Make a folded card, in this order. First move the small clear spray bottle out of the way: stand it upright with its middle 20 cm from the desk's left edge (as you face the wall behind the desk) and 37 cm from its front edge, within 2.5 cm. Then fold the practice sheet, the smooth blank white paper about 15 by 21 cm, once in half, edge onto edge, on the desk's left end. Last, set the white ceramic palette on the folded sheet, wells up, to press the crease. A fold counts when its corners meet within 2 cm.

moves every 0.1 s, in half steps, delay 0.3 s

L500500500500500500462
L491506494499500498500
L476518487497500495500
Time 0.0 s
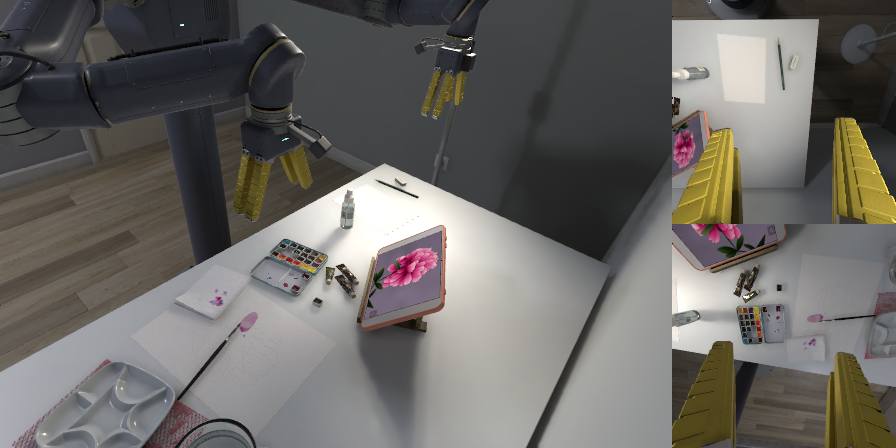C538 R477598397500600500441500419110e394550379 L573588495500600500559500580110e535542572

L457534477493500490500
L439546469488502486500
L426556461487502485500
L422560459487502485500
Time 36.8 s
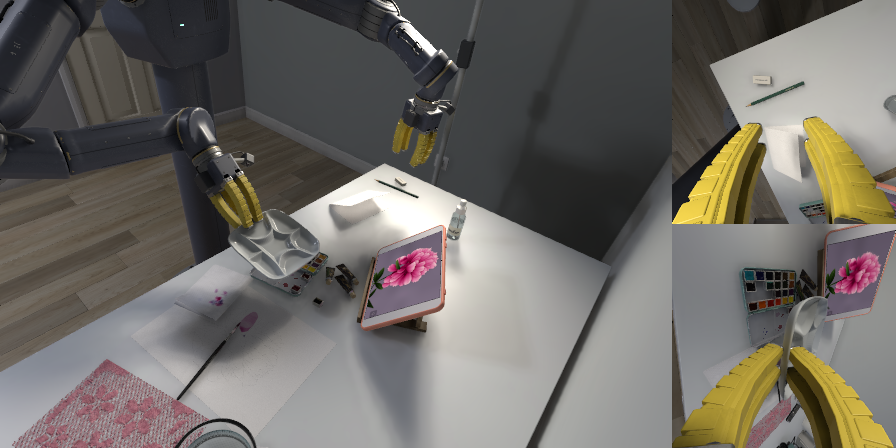C538 R462628418558571460559430460004e362576387 L557622496492599512559514420051e533550569

R547496557499460498500
R549496559500460497500
R550494560500462497500
R552496561500462497500
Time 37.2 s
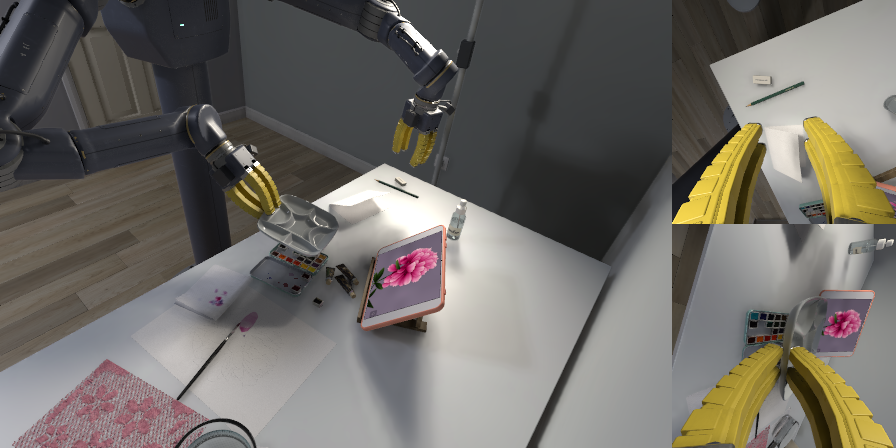C538 R471628430566571477568430478004e368576387 L557622496492599512559514420051e533550569

R554494560502462499500
R556496559502460499500
R557494560500460497500e565484499
R560496561500462497500
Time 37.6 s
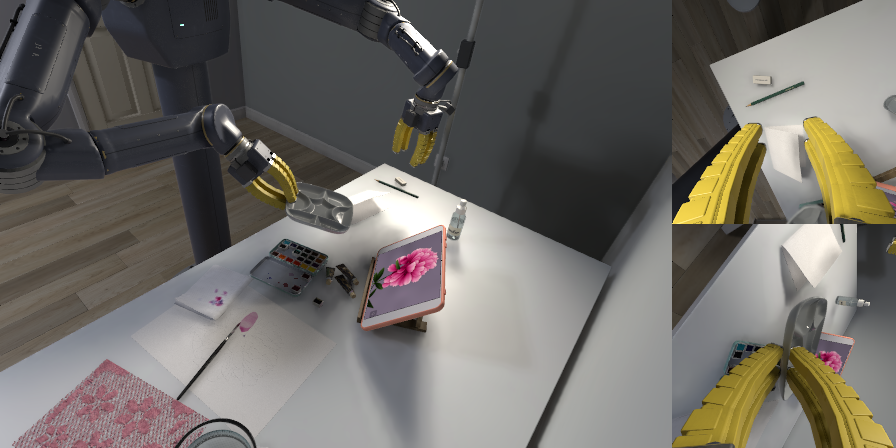C538 R481628443570571497571430497004e377576387 L557622496492599512559514420051e533550569

R560494558500462497500
R560494558502462499500
R560494558502462499500
R559500559500464500500
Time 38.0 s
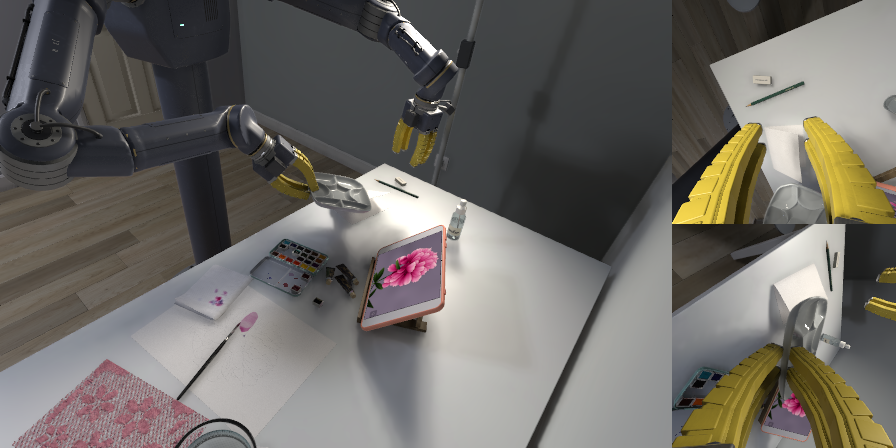C538 R493627455568571516569430517004e390573387 L557622496492599512559514420051e533550569

R549524549498468501500
R538550537498476501500
R520570518500488503500
R506576505498496504500
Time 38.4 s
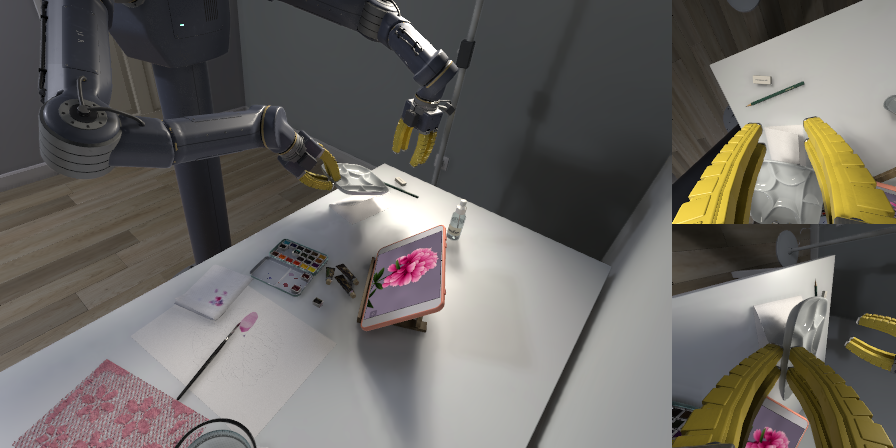C538 R505627467561572534562430536004e408567389 L557622496492599512559514420051e533550569

R497570500492500510500
R496558498489500515500
R500542500485500520500
R498532497483500524500
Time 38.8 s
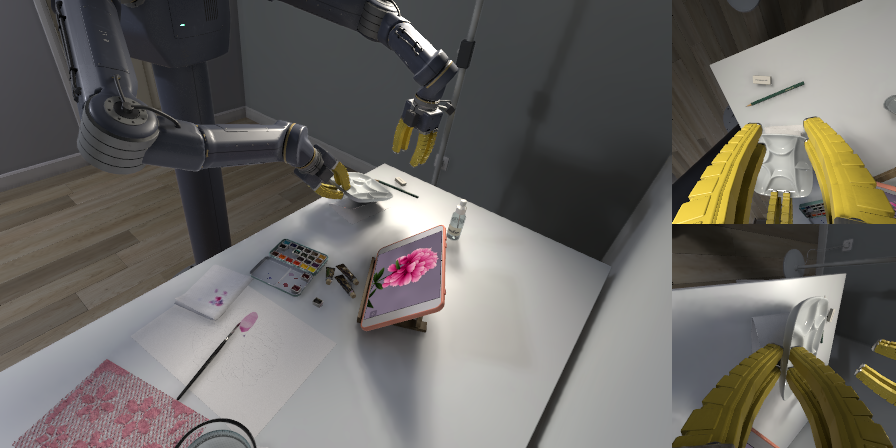C538 R511640472554574540560433544004e418569394 L557622496492599512559514420051e533550569

R499520498481502525500
R497516500480502524500
R497514500482500523500
R499514498484500523500
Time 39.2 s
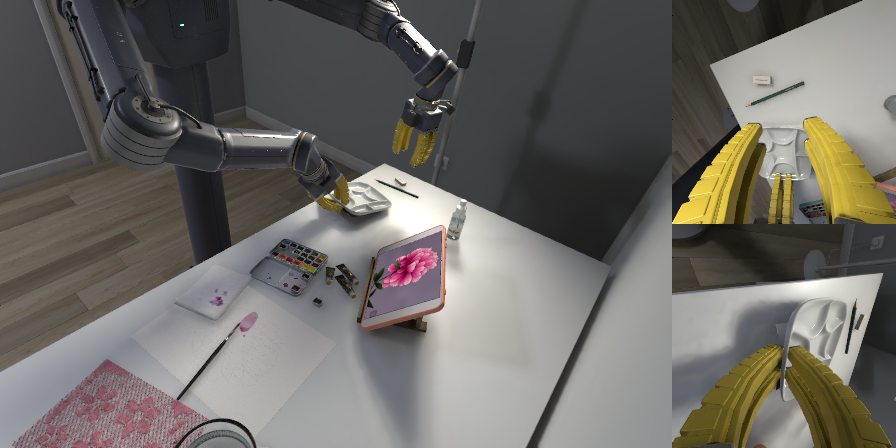C538 R510650472543584532568446550002e426568399 L557622496492599512559514420051e533550569

R498512497485500520500
R499510498487500516500
hold
hold
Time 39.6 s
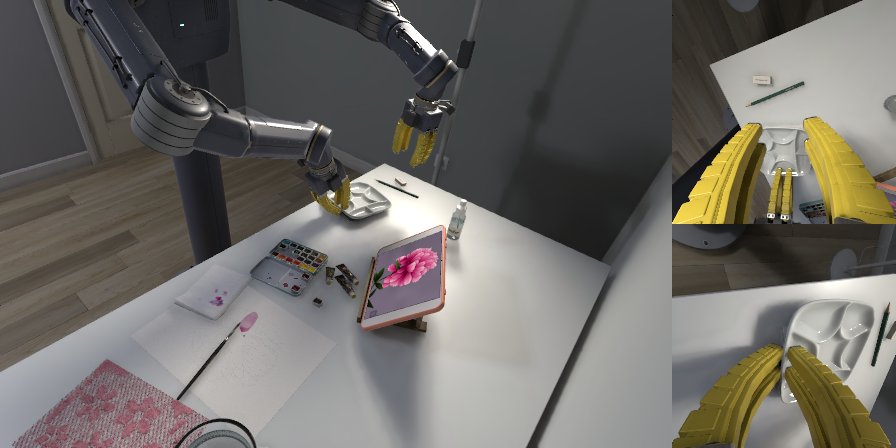C538 R510653472529593521575464555002e437563404 L557622496492599512559514420051e533550569

hold
R498502501500500500510
R500502500500500500508
R500502500
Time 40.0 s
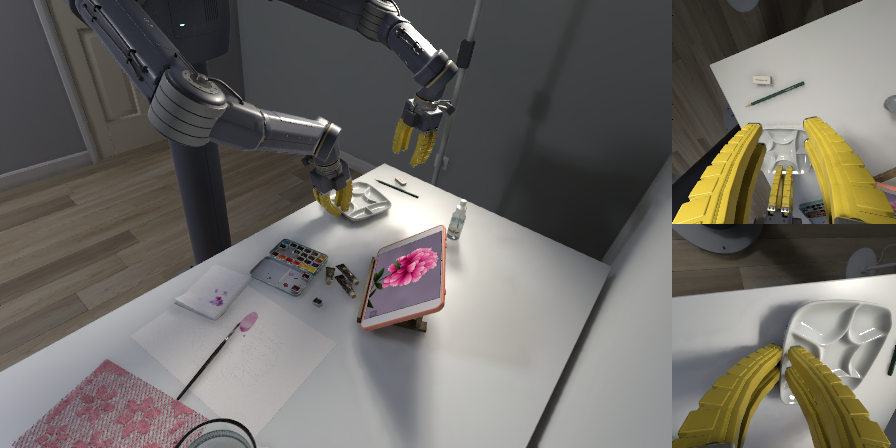C538 R510654472522596516578472557002e442561407 L557622496492599512559514420051e533550569

hold
R497496500500500500509
R492490496
R490478492
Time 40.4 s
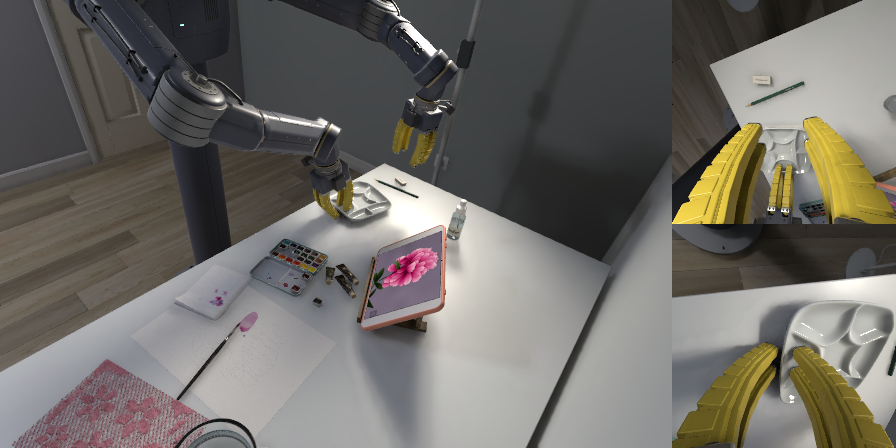C538 R510655472522596516578472557015e441561407 L557622496492599511559514420051e533550569

R491464491
R489446491
R481428487
R475416481
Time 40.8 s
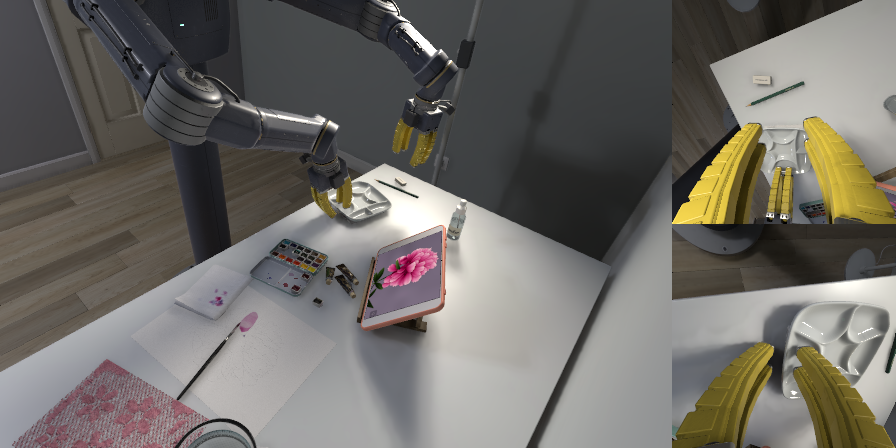C538 R508652471522596516578472556027e441560405 L557622496492599511559514420051e533550569

R472414478
R475424481
R481442487
R487464492
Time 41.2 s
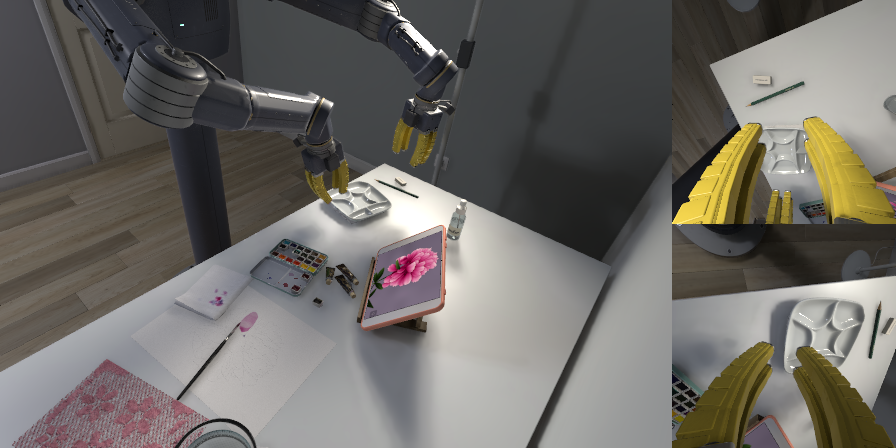C538 R504637468523596516578472556027e438550399 L557622496492599511559514420051e533551569

R495484496
hold
hold
hold
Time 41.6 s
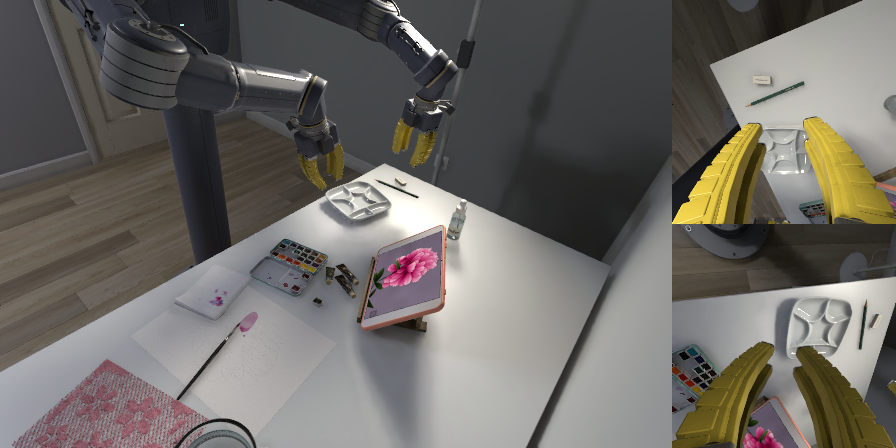C538 R501626465523596516578472557027e434541394 L557622496492599511559514420051e533551569

hold
hold
hold
hold
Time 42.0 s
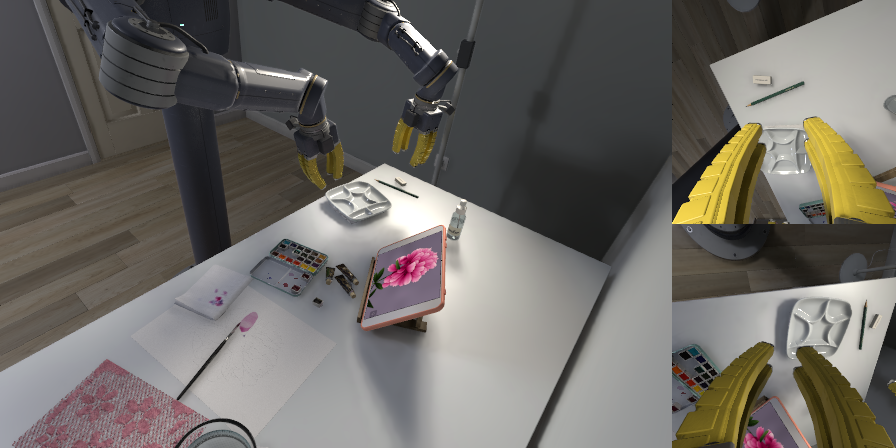C538 R501626465522596516578472557027e434541394 L557622496492599512559514420051e533550569

hold
hold
hold
hold
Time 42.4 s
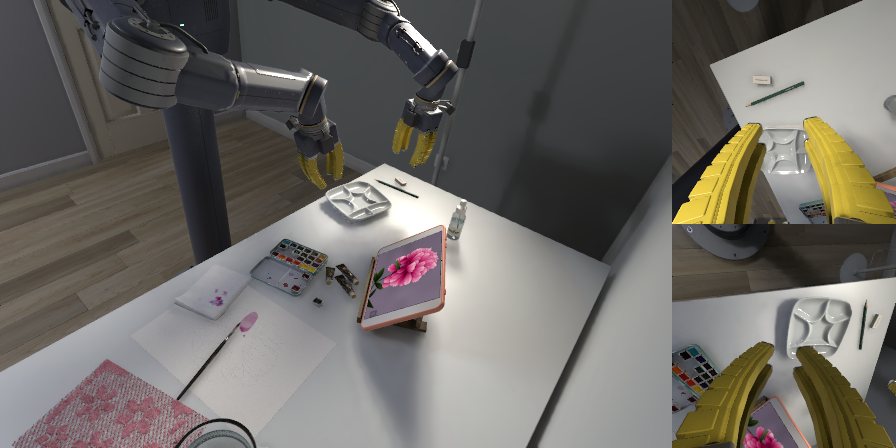C538 R501626465522596516578472557027e434541394 L557622496492599512559514420051e533550569

done
